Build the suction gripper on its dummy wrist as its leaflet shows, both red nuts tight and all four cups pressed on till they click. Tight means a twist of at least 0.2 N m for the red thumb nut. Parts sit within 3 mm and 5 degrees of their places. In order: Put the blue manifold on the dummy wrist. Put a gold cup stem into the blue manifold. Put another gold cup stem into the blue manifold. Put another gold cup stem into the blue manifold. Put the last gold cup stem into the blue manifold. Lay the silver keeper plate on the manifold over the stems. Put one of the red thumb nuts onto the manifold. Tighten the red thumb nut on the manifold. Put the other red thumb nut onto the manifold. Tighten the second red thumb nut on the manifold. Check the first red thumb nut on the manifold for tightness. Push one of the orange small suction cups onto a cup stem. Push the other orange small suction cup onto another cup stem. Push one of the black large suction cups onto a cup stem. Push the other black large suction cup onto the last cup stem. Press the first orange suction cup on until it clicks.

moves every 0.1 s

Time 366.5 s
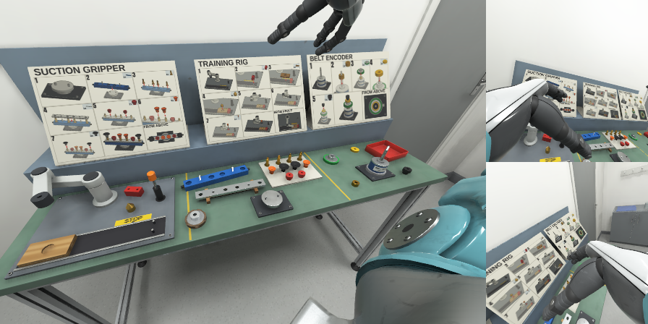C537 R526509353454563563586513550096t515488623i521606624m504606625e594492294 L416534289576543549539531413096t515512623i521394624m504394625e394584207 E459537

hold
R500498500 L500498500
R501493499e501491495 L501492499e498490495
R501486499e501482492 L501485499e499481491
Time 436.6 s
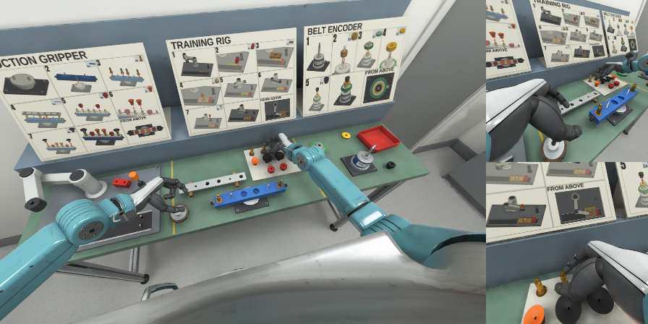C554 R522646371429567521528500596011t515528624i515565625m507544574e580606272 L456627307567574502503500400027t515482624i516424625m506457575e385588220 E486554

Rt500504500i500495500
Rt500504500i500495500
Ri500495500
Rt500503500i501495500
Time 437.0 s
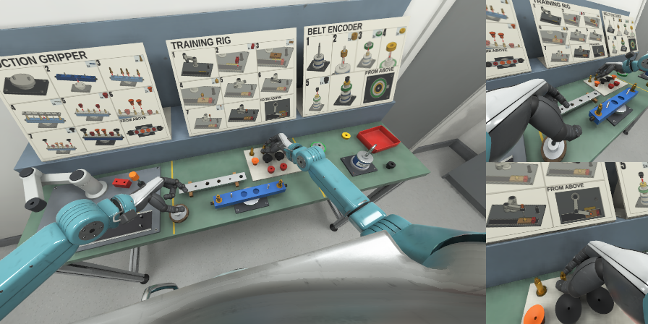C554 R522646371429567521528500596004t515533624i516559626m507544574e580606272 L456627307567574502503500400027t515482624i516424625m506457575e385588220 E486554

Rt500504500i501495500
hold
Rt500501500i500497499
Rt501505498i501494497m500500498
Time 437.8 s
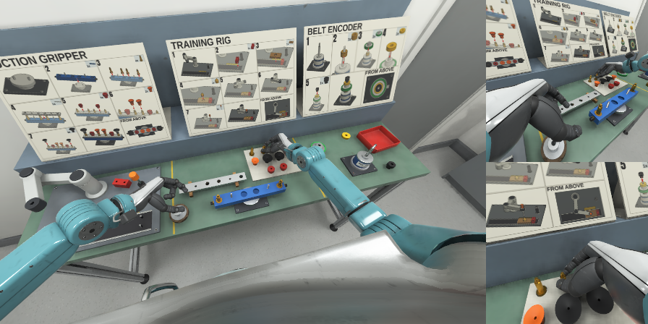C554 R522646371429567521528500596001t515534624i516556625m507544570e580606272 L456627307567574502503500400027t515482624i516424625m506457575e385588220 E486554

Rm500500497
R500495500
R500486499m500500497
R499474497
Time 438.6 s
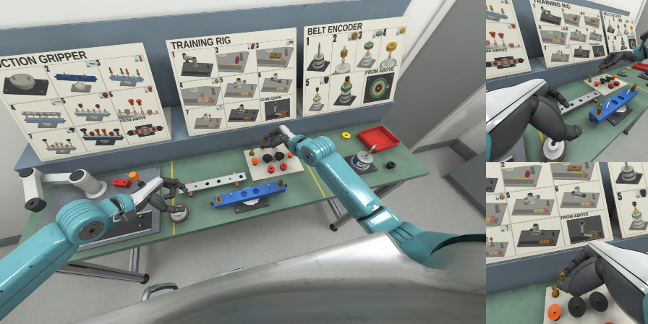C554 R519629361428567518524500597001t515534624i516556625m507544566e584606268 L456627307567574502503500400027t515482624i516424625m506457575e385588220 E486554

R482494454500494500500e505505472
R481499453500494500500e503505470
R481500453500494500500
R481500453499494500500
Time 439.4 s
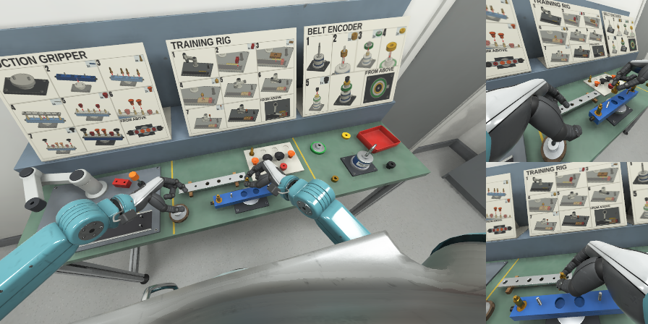C554 R503629322426567506508500600001t515534624i516556625m507544566e585609241 L456627307567574502503500400027t515482624i516424625m506457575e385588220 E486554

R492509479
R496510490
R498508497
R500506500
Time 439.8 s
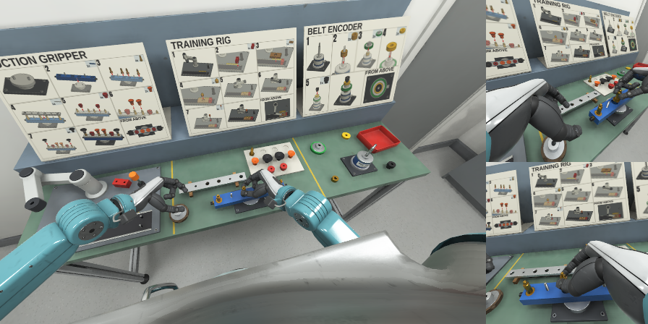C554 R502632318426567506508500600001t516534624i516556626m507544566e584608236 L456627307567574502503500400027t515482624i516424625m506457575e385588220 E486554

R500503500
hold
R500501500
hold
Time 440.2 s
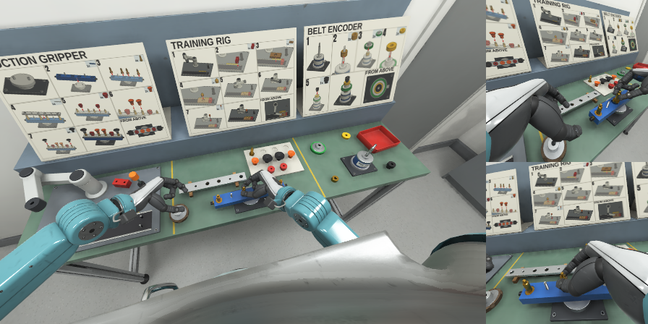C554 R502633318426567506508500600001t516534624i516556626m507544566e584608236 L456627307567574502503500400027t515482624i516424625m506457575e385588220 E486554

hold
hold
R501503501
R501507501
R500508501500500501500
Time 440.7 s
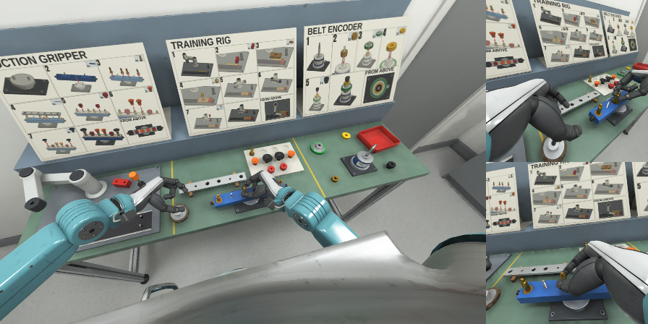C554 R502635318426567506508500600001t516534624i516556626m507544566e584608236 L456627307567574502503500400027t515482624i516424625m506457575e385588220 E486554

R500507500
R500505500
hold
hold
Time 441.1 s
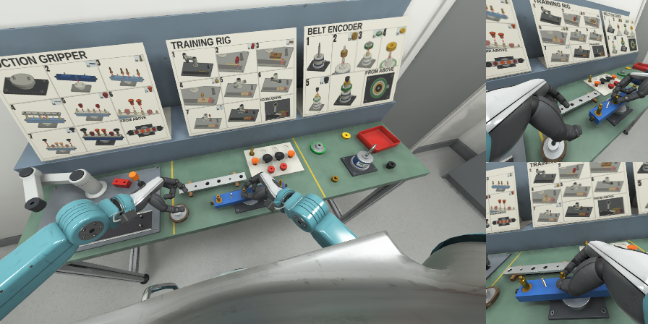C554 R502636318425566506507500600001t516534624i516556626m507544566e584608236 L456627307567574502503500400027t515482624i516424625m506457575e385588220 E486554

hold
Rt500503499i500497499
Rt500501500i500499500
Rt500499500i500501500
Rt500498500i500502500
Rt500498500i500502500
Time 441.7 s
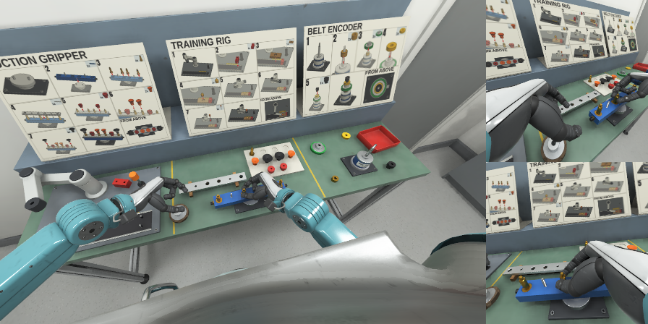C554 R502636318425566506508500600004t516532624i516557626m507544566e584608236 L456627307567574502503500400027t515482624i516424625m506457575e385588220 E486554

Rt500497500i499503500
Rt500493500i499509500m500500502
Rt500495500m500498504
Rm500498504
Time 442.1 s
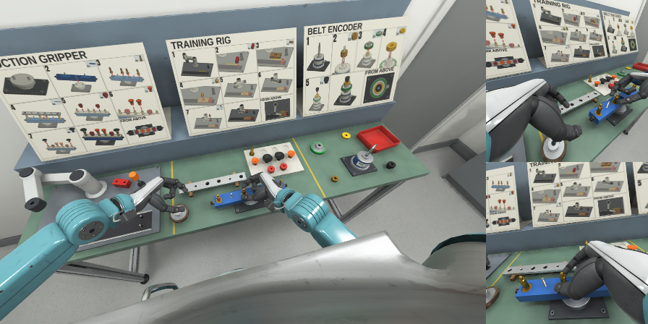C554 R502636318425566506508500600013t515527624i515566626m507543569e584608236 L456627307567574502503500400027t515482624i516424625m506457575e385588220 E486554

Rm500499504
hold
Rm499500502
Rm499500502
Rm500501502
R503496500
R509489500m500501501
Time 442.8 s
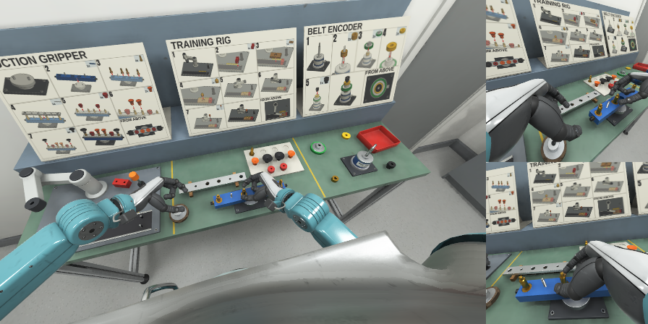C554 R502636318425566506508500600014t515526624i515567626m507543573e584608236 L456627307567574502503500400027t515482624i516424625m506457575e385588220 E486554

R513486507500501500500m500501501
R516489519500503500500
R516494532500504500500
R515499541500505500500
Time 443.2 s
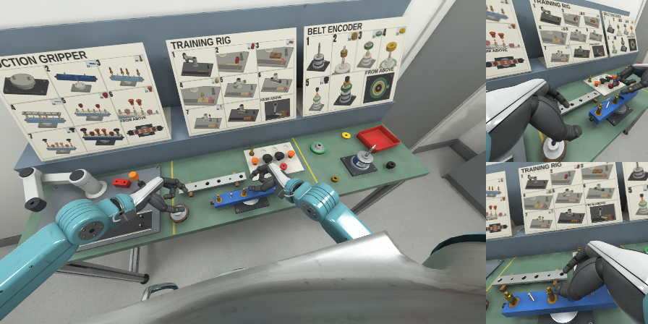C554 R508631326426566508511500599015t515526624i515567626m507543574e588607241 L456627307567574502503500400027t515482624i516424625m506457575e385588220 E486554

R514502546500506499500e498502533
R514503547500506499500
R514505547500506500500
R514507547500506500500
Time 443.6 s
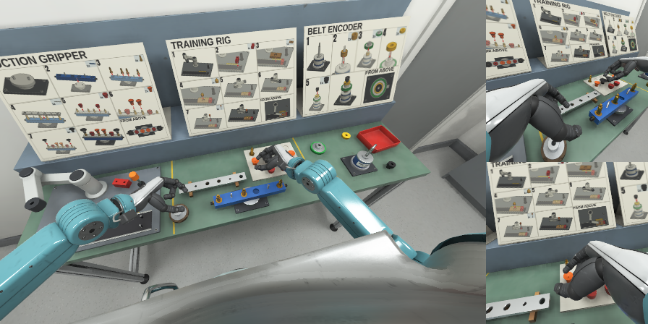C554 R515633346427567514519500598015t515526624i515567626m507543574e587608255 L456627307567574502503500400027t515482624i516424625m506457575e385588220 E486554

R512509544500506500500
R509511540501506499500
R503512532501505499500
R496512520
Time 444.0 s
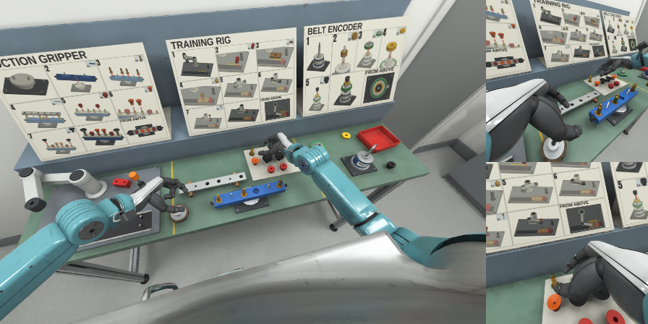C554 R518637364428567520527500596015t515526624i515567626m507543574e582608266 L456627307567574502503500400027t515482624i516424625m506457575e385588220 E486554

R493510510500501500500
R494507504
R496504501
R498502501
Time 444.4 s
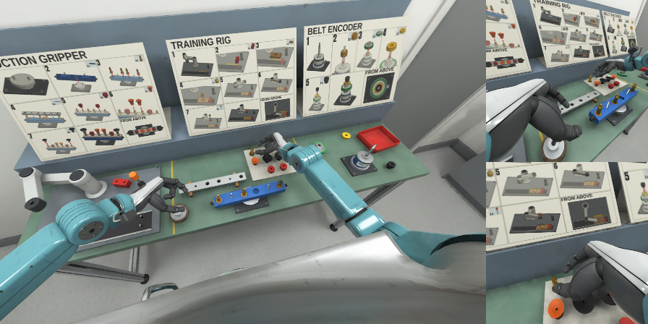C554 R516641366429567521528500596015t515526624i515567626m507543574e578608269 L456627307567574502503500400027t515482624i516424625m506457575e385588220 E486554

hold
hold
hold
R493507502
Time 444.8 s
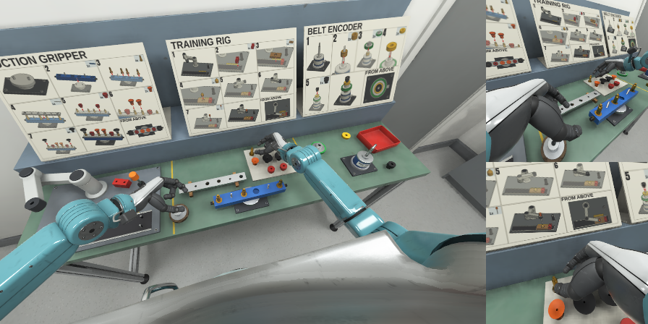C554 R516641367429567521528500596015t515526624i515567626m507543574e578608269 L456627307567574502503500400027t515482624i516424625m506457575e385588220 E486554

R487513504
R486513504
R489510503
R493505502
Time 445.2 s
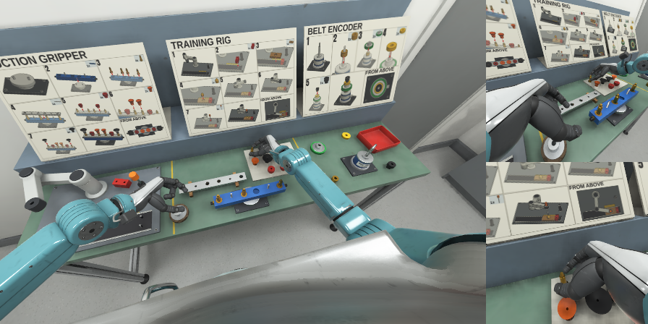C554 R510646368429567521528500596015t515526624i515567626m507543574e572609270 L456627307567574502503500400027t515482624i516424625m506457575e385588220 E486554

R498502500
hold
hold
Rt500503500i500496500
Rt500505500i501494500
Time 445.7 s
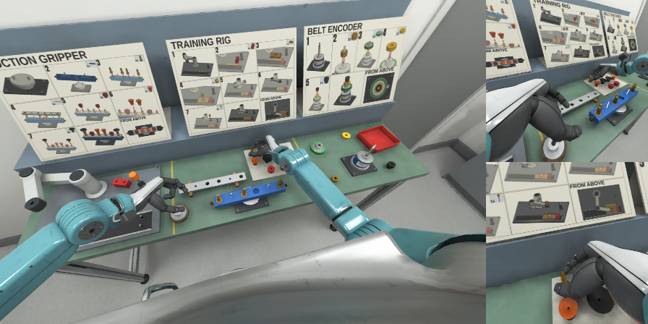C554 R510646368429567521528500596014t515527624i515567626m507543574e572609270 L456627307567574502503500400027t515482624i516424625m506457575e385588220 E486554

Ri501493500
Rt500504500i501493500
Rt499504500i500494500
Rt499504500i500493500
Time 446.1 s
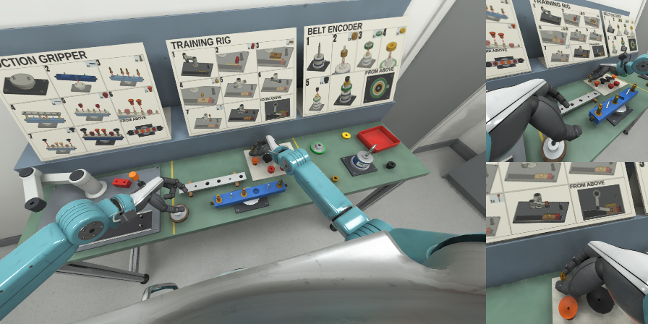C554 R510646368429567521528500596005t515532624i516559626m507544574e572609270 L456627307567574502503500400027t515482624i516424625m506457575e385588220 E486554

Rt500504500i501493499
Rt500501500i500497499
Rt501505499i501494498m500500499
Rt501507498i501493498m500500497
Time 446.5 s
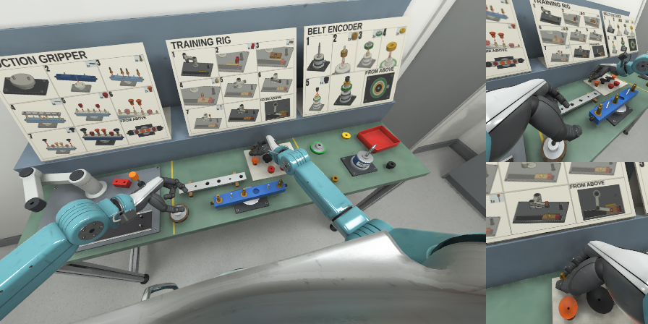C554 R510646368429567521528500596002t515533625i516556626m507544574e572609270 L456627307567574502503500400027t515482624i516424625m506457575e385588220 E486554

Rt501508498i501492498
Rm500500497
Rm500500497
Rm500500497
hold
R500499500m500500497
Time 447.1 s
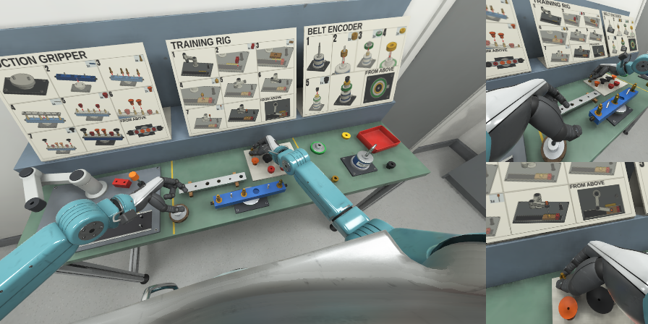C554 R510646368429567521528500596001t515534625i516555626m507544568e572609270 L456627307567574502503500400027t515482624i516424625m506457575e385588220 E486554

R500491499
R500479498
R500467495
R500460489e508499494
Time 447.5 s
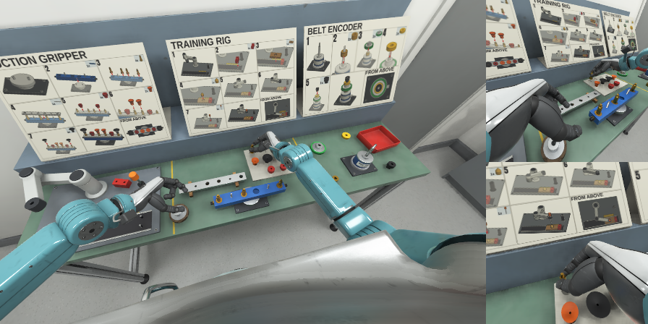C554 R510638367429567521528500596001t515534625i516555626m507544566e573609269 L456627307567574502503500400027t515482624i516424625m506457575e385588220 E486554

R501466474e511502483
R502479460e511505469
R502491451e510506459
R501497448e509503454
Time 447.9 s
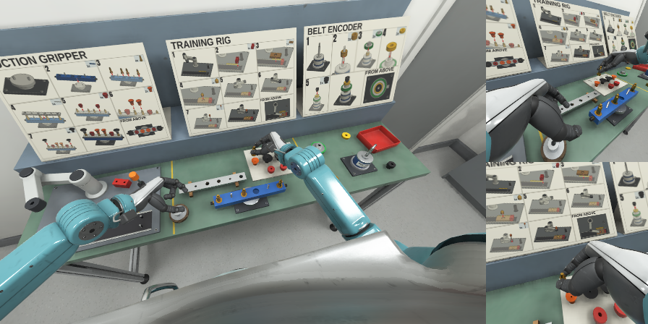C554 R511628352429567521528500596001t515534625i516555626m507544566e577611258 L456627307567574502503500400027t515482624i516424625m506457575e385588220 E486554

R501500447e508500452
R501501448e507497451
R501502450e506494452
R501503455e505491456
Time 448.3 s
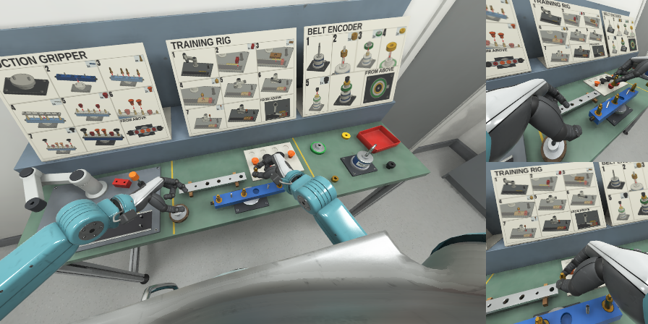C554 R511628329429567521528500596001t515534625i516555626m507544566e580610236 L456627307567574502503500400027t515482624i516424625m506457575e385588220 E486554

R501507469e504492468
R501511483e502495481
R500510493e501497491
R500507498e500499497
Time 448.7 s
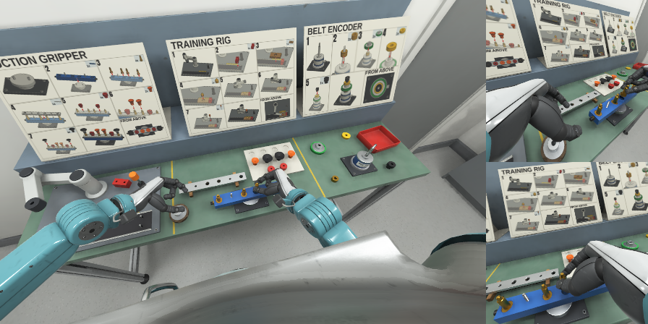C554 R512631320429567521528500596001t515534625i516555626m507544566e581607226 L456627307567574502503500400027t515482624i516424625m506457575e385588220 E486554

R500505499
hold
R500501500
hold
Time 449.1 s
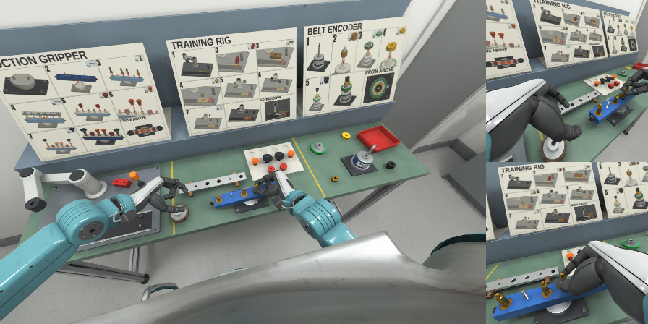C554 R512633320429567521528500596001t515534625i516555626m507544566e580607226 L456627307567574502503500400027t515482624i516424625m506457575e385588220 E486554

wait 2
R500503502499500499500
R500507503498500499500
R500508502
R500507500
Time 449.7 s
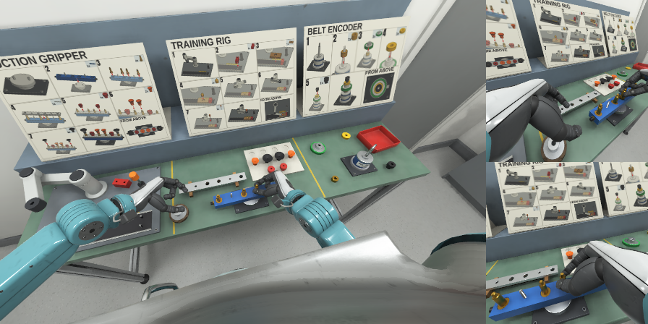C554 R512635321429568519528501596001t515534625i516555626m507544566e580608227 L456627307567574502503500400027t515482624i516424625m506457575e385588220 E486554

R500504500
R500503500
hold
hold
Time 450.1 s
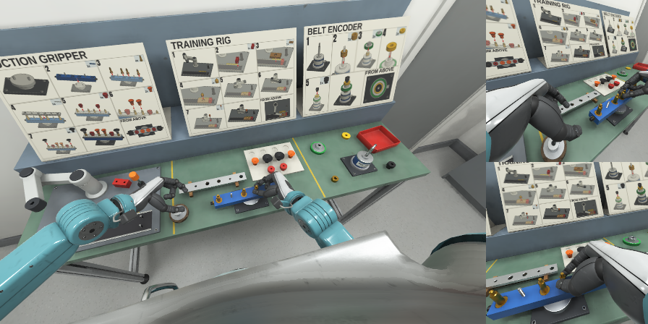C554 R512636321429568520528501596001t515534625i516555626m507544566e580608227 L456627307567574502503500400027t515482624i516424625m506457575e385588220 E486554

hold
Rt501503499i501496499 L506502514500496499500t500501500
R500500500t499500500i500499500 L513504529500493497500
Rt500499500i500501500 L517508538501491496500
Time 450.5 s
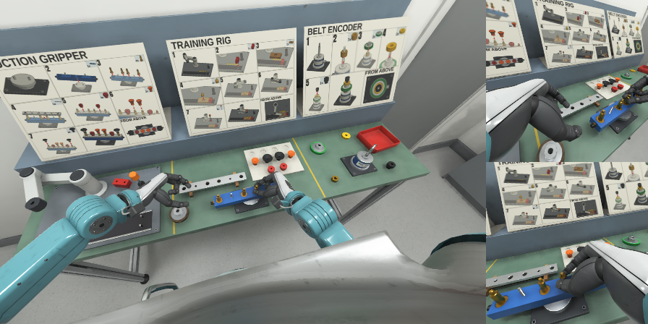C554 R512636321429568520528501596002t515533625i516556627m507544566e580608227 L458628313568573505508499400028t515483624i516424625m506457575e389593224 E486554

R501499500t500498500i500501500 L518514541501490496500
R506492498t500498500i500502500 L517520537501490496500
R513485498t500497500i499503500 L516524531501491497500
R523483502500499499500t500493500i499510499m500500502 L513523520501494499500
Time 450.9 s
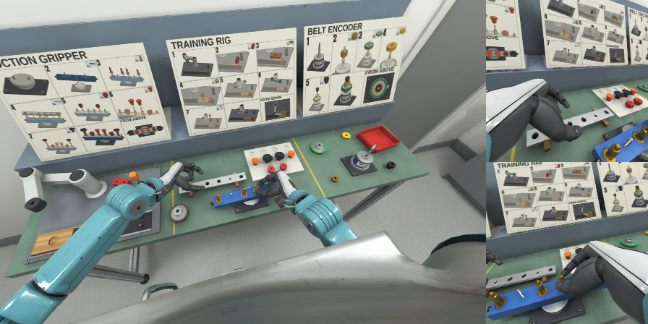C554 R515633320429568520528501596006t515531625i516558627m507544566e583607227 L466636329571569515521500402028t515483624i516424625m506457575e404603232 E486554

R533485506500498499500t500493500i499510499e539486511 L509519510
R541486510500497498500t500496500m500500502e549479516 L505513504500499500500
R546488513500497498500t500500499m500500502e552472518 L503508502
R547490514500497498500t500501500i500501500m500500502 L502504501
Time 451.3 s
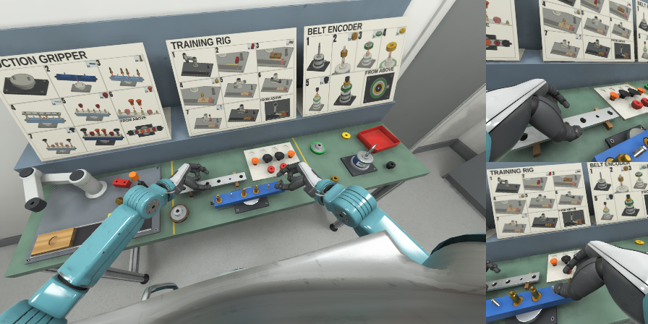C554 R531627324430570517524501597016t515525625i515567626m507544569e602598233 L469642332571568517523500403028t515483624i516424625m506457575e409605234 E486554

R545490514500496498500t500501500m500500502 L501502500
R537491512500497498500m500500502
R527494509500498498500m499500502 L500501500
R515497504m499500502
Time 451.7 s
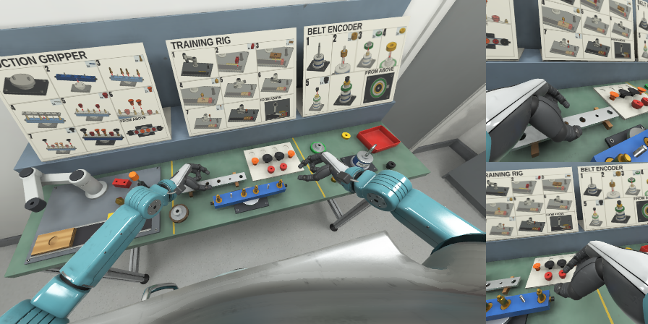C554 R548624329432572514520500598015t515526625i515568626m507543571e618584239 L469642332571568517524500403028t515483624i516424625m506457575e410605234 E486554

Rm500500502
Rm500500502
Rm500500502
hold
Rt500496501i500505501m500500505
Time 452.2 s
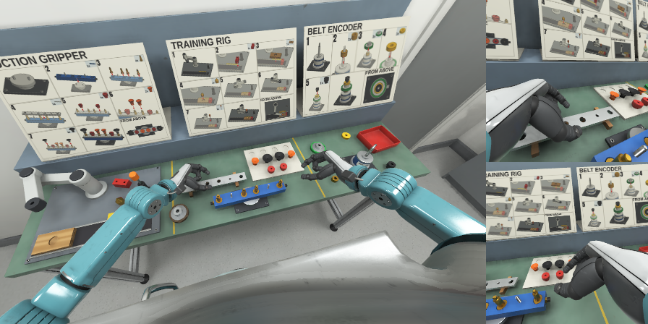C554 R549623329432572514520500598015t515526625i515568626m506543574e619582239 L469642332571568517524500403028t515483624i516424625m506457575e410605234 E486554

Rt500485502i500517502m499504521
Rt500472501i501528501m498525543
Rt500468498i504527499m497548545
Rt500475496i503521496m498558529
